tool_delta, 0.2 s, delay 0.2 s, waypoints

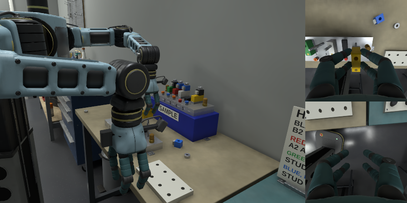R -47 297 382, 0 100 0, 47 0 -88, 32, tips 19 -24 131, 19 24 131, -19 24 131, -19 -24 131. L -13 289 797, 0 100 0, 53 0 -85, 16, tips 19 16 130, 19 -17 130, -19 -16 130, -19 16 130. Base. Camera 1288, 1 30 95, 100 -2 0

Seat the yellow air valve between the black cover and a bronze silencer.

R500499500500500500499t500501500i500500500m500500500r500500500 L500500510500500500485t500487495i500521491m500519492r500481492 B500500500
